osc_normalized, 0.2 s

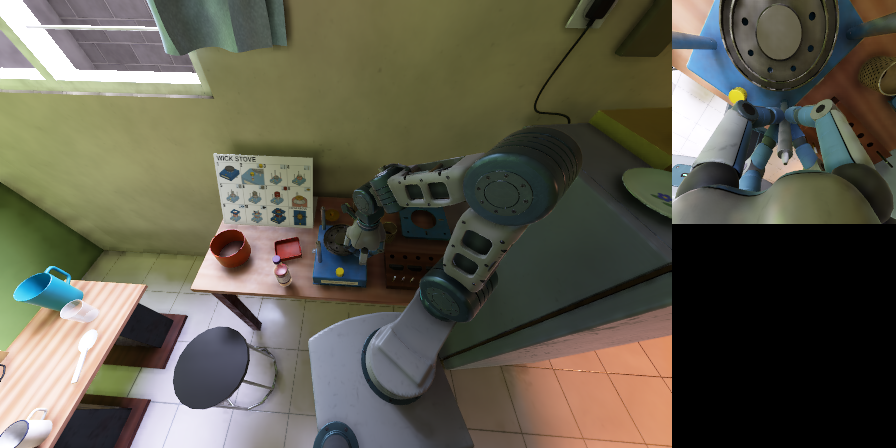R 371 -8 124, 0 0 -100, -31 -95 0, 8, tips 0 -13 156, 14 0 156, 0 14 156, -13 0 155. Base. Head -11 52. Camera 14 149 771, 60 -12 -79, -19 -98 0

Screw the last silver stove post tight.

[0.002, 0.002, 0.000, 0.003, 0.004, -0.594, 1.00, 0.000, 0.000, 0.000, 0.000, 0.000, 0.000, 0.000, 0.000, 0.000, 0.000, 0.000, 0.000, 0.000, 0.000, 0.000, 0.000, 0.000]
